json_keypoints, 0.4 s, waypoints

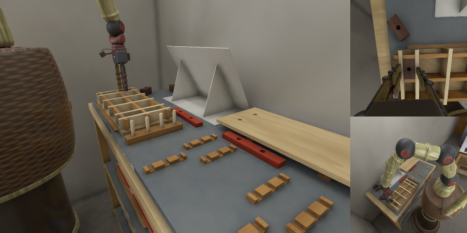R 528 202 95, 0 0 -100, -22 -98 0, 46. Base. Camera 40 -690 321, 64 67 -38, 71 -70 -3
{"arm": {"points": [527.7, 201.8, 214.7, 535.3, 233.8, 94.7, 520.8, 169.5, 94.7]}, "base": [0.0, 0.0, 0.000]}

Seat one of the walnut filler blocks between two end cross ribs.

{"arm": {"points": [552.4, 195.3, 239.8, 560.9, 227.3, 119.9, 545.5, 163.2, 119.8]}, "base": [0.0, 0.3, 0.000]}
